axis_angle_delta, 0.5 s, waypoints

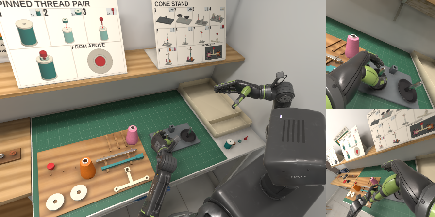R 357 -202 1183, 16 90 -42, 99 -17 0, 96, tips 15 -12 123, 21 106 124, 4 106 125, -13 107 122, -28 104 102. L 462 -33 887, 29 -79 -54, -94 -34 0, 34, tips 15 -23 125, 24 -71 125, 6 -72 126, -10 -40 66, -22 -39 60. Base. Camera 43 415 1681, 53 -48 -70, -56 -81 14

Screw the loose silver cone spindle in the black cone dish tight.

right position: 0.0 0.0 0.0; rotation: -0.99 0.06 -0.13 0.1; thumb: 0.0 0.0 0.0; index: 0.0 0.0 0.0; middle: 0.0 0.0 0.0; ring: 0.0 0.0 0.0; little: 0.0 0.0 0.0
left position: 0.0 0.2 -0.1; rotation: -0.46 0.26 0.85 0.8; gripper: 3.4; thumb: 0.0 0.0 0.0; index: 0.0 0.0 0.0; middle: 0.0 0.0 0.0; ring: 0.0 0.0 0.0; little: 0.0 0.0 -0.1
base: 0.0 0.0 0.0
